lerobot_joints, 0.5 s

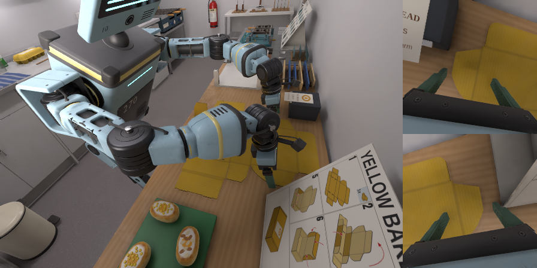R joints 119 22 -94 64 82 -72 42, 697 -153 36, 29 5 -96, 3 -100 -5, 100. L joints 119 19 -93 63 82 -72 46, 695 126 38, 29 -7 -95, -1 -100 7, 100. Torso joints 377. Base. Camera 645 -554 533, -31 68 -67, 94 33 -9
{"right_j1.pos": 118.6, "right_j2.pos": 21.6, "right_j3.pos": -93.5, "right_j4.pos": 63.6, "right_j5.pos": 82.1, "right_j6.pos": -72.1, "right_j7.pos": 42.4, "right_grip.pos": 91, "left_j1.pos": 118.7, "left_j2.pos": 19.2, "left_j3.pos": -93.3, "left_j4.pos": 63.4, "left_j5.pos": 82.0, "left_j6.pos": -71.8, "left_j7.pos": 46.1, "left_grip.pos": 91, "t1.pos": 377.4, "forward.pos": 0.0, "left.pos": 0.0, "turn_left.pos": 0.0}

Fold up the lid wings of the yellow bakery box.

{"right_j1.pos": 116.8, "right_j2.pos": 21.1, "right_j3.pos": -95.1, "right_j4.pos": 63.4, "right_j5.pos": 79.5, "right_j6.pos": -70.2, "right_j7.pos": 44.1, "right_grip.pos": 91, "left_j1.pos": 116.8, "left_j2.pos": 18.2, "left_j3.pos": -94.7, "left_j4.pos": 62.3, "left_j5.pos": 79.7, "left_j6.pos": -70.3, "left_j7.pos": 46.8, "left_grip.pos": 91, "t1.pos": 378.3, "forward.pos": 0.0, "left.pos": 0.0, "turn_left.pos": 0.0}
